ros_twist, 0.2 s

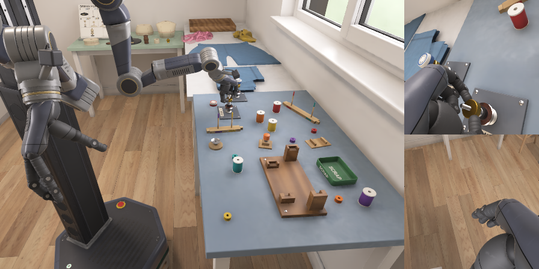R 347 -274 255, 52 20 -83, -15 -94 -31, 96, tips 15 -12 123, 21 106 124, 4 106 125, -13 107 122, -28 104 102. L 411 456 57, 0 -1 -100, -32 -95 0, 10, tips 18 -29 107, 17 -64 108, 6 -44 64, -10 -41 57, -22 -41 52. Base. Camera 704 -524 591, -32 76 -57, 92 39 -1

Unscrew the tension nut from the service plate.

right_twist: {linear: {x: 0.000, y: 0.000, z: 0.000}, angular: {x: 0.00, y: 0.00, z: 0.00}}
right_gripper: {position: 0.096}
right_thumb: {thumb_x: 0.000, thumb_y: 0.000, thumb_z: 0.000}
right_index: {index_x: 0.000, index_y: 0.000, index_z: 0.000}
right_middle: {middle_x: 0.000, middle_y: 0.000, middle_z: 0.000}
right_ring: {ring_x: 0.000, ring_y: 0.000, ring_z: 0.000}
right_little: {little_x: 0.000, little_y: 0.000, little_z: 0.000}
left_twist: {linear: {x: -0.003, y: -0.003, z: 0.000}, angular: {x: -0.01, y: 0.00, z: 1.97}}
left_gripper: {position: 0.000}
left_thumb: {thumb_x: 0.000, thumb_y: 0.000, thumb_z: 0.000}
left_index: {index_x: 0.000, index_y: 0.000, index_z: 0.000}
left_middle: {middle_x: 0.000, middle_y: 0.000, middle_z: 0.000}
left_ring: {ring_x: -0.001, ring_y: -0.006, ring_z: -0.003}
left_little: {little_x: 0.000, little_y: 0.000, little_z: 0.000}
cmd_vel: {linear: {x: 0.000, y: 0.000}, angular: {z: 0.00}}
